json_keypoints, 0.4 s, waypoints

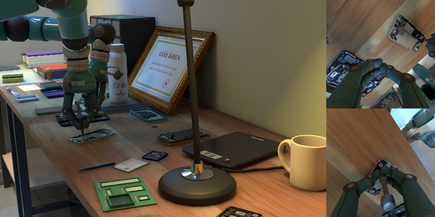R 495 -93 55, 1 0 -100, -80 60 -1, 3, tips 0 -9 145, 12 9 146, -12 13 145. L 562 49 56, -29 -12 -95, -70 -65 29, 0, tips 0 6 145, 12 -4 146, -12 -3 146. Base. Camera 172 -1255 391, 43 87 -25, 90 -45 -2
{"right": {"points": [493.6, -93.2, 175.0, 504.2, -100.1, 55.2, 485.7, -86.3, 54.9], "thumb": [0.0, -9.3, 145.0], "index": [11.5, 8.7, 145.8], "middle": [-11.5, 12.9, 145.4]}, "left": {"points": [596.3, 62.4, 170.1, 555.0, 42.0, 58.9, 568.9, 55.1, 53.1], "thumb": [0.0, 5.7, 145.1], "index": [11.5, -3.9, 146.3], "middle": [-11.5, -3.2, 146.3]}, "base": [0.0, 0.0, 0.000]}

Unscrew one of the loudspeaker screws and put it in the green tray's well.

{"right": {"points": [496.7, -92.4, 173.0, 507.5, -90.3, 53.1, 487.9, -94.3, 53.0], "thumb": [0.0, 11.4, 134.1], "index": [11.5, -1.1, 141.9], "middle": [-11.5, -9.2, 135.3]}, "left": {"points": [597.0, 63.0, 170.4, 555.9, 41.7, 59.3, 569.8, 54.7, 53.4], "thumb": [0.0, 3.9, 144.4], "index": [11.5, -2.4, 145.4], "middle": [-11.5, -1.6, 145.9]}, "base": [0.5, 0.0, 0.000]}
